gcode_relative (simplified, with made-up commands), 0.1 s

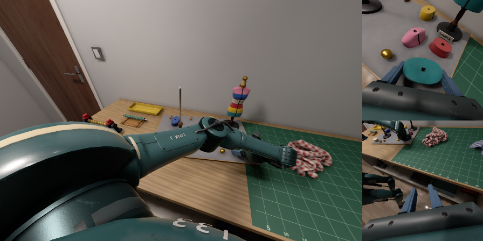R 356 -541 204, 39 66 -64, 86 -50 0, 29. L 605 96 27, 36 65 -67, 88 -48 0, 87. Base. Head 42 37. Camera 94 58 522, 60 53 -60, 66 -75 0

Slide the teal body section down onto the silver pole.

T2 G91 G1 X-1.4 Y1.5 Z15.0 A0.0 B0.0 C-0.4 S81.0
